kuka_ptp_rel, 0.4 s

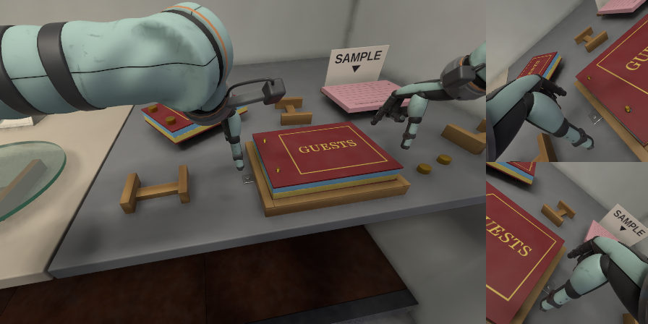R joints 108 73 -63 82 117 -79 47, 692 -231 80, -6 20 -98, 97 26 -1, 53, tips 13 -6 105, 13 84 105, 5 36 62. L joints 132 59 -82 106 106 -94 121, 606 59 92, 4 -19 -98, -98 -19 0, 53, tips 13 5 105, 13 -85 105, 5 -36 63. Torso joints 71. Base. Head 6 16. Camera 297 9 312, 77 10 -63, 10 -99 -4

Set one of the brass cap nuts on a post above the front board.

R: PTP_REL {A1 -0.88, A2 1.34, A3 0.53, A4 0.80, A5 0.71, A6 0.42, A7 -0.71}
R: GRIP(49.4)
R: SET_thumb({thumb_x -0.7, thumb_y 4.5, thumb_z -0.1})
R: SET_index({index_x -0.1, index_y -3.3, index_z -0.2})
L: PTP_REL {A1 -0.47, A2 4.99, A3 2.12, A4 3.97, A5 1.70, A6 0.71, A7 -5.91}
L: GRIP(53.6)
